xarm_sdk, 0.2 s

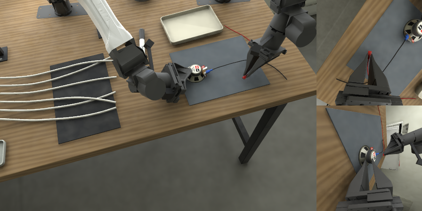R 415 124 809, -20 88 -44, -9 43 90, 15. L 441 301 814, 28 -31 -91, -79 -61 -3, 8. Camera 942 31 1522, -50 0 -86, 7 100 -4
right.set_servo_cartesian([415.5, 124.2, 809.5, 116.1, -0.5, -167.7])
right.set_gripper_position(168)
left.set_servo_cartesian([441.3, 301.5, 813.9, -178.1, -24.5, -53.0])
left.set_gripper_position(91)

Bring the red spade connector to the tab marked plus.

right.set_servo_cartesian([415.4, 124.2, 809.6, 116.1, -0.5, -167.7])
right.set_gripper_position(165)
left.set_servo_cartesian([436.5, 280.8, 837.7, -175.0, -20.4, -59.8])
left.set_gripper_position(0)
